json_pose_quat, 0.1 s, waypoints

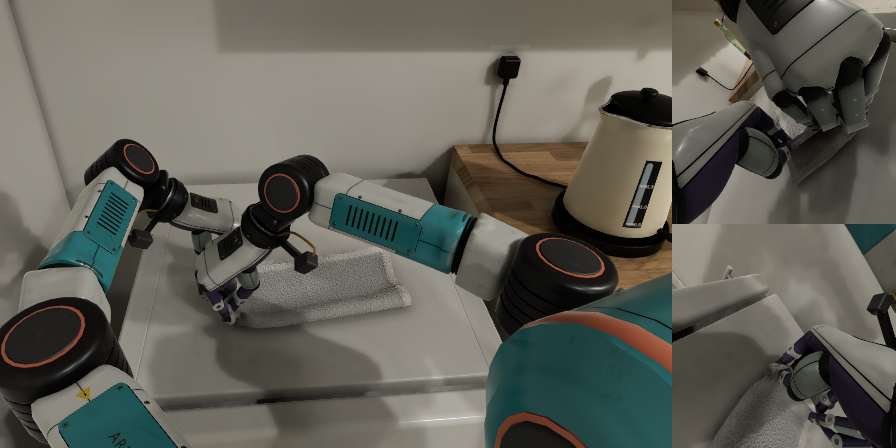R 572 290 36, 17 -6 -98, -16 98 -9, 0, tips 12 51 116, 23 60 122, 1 60 123, -13 53 120, -27 53 107. L 670 300 36, 10 -10 -99, -15 98 -11, 0, tips 16 -49 116, 22 -60 122, 4 -58 122, -13 -54 119, -27 -56 107. Camera -15 226 603, 80 -11 -58, -11 -99 3
{"right": {"position": [0.572, 0.290, 0.036], "rotation": [0.085, -0.083, 0.992, -0.037], "gripper": 0.000, "thumb": [0.012, 0.051, 0.116], "index": [0.023, 0.060, 0.122], "middle": [0.001, 0.060, 0.123], "ring": [-0.013, 0.053, 0.120], "little": [-0.027, 0.053, 0.107]}, "left": {"position": [0.670, 0.300, 0.036], "rotation": [0.048, -0.080, 0.994, -0.054], "gripper": 0.000, "thumb": [0.016, -0.049, 0.116], "index": [0.022, -0.060, 0.122], "middle": [0.004, -0.058, 0.122], "ring": [-0.013, -0.054, 0.119], "little": [-0.027, -0.056, 0.107]}}

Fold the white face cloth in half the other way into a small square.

{"right": {"position": [0.573, 0.284, 0.051], "rotation": [0.081, -0.078, 0.993, -0.036], "thumb": [0.022, 0.080, 0.095], "index": [0.019, 0.032, 0.110], "middle": [0.005, 0.043, 0.115], "ring": [-0.012, 0.051, 0.120]}, "left": {"position": [0.671, 0.294, 0.051], "rotation": [0.048, -0.080, 0.994, -0.055], "thumb": [0.021, -0.077, 0.096], "index": [0.019, -0.034, 0.111], "middle": [0.005, -0.045, 0.117], "little": [-0.027, -0.055, 0.107]}}
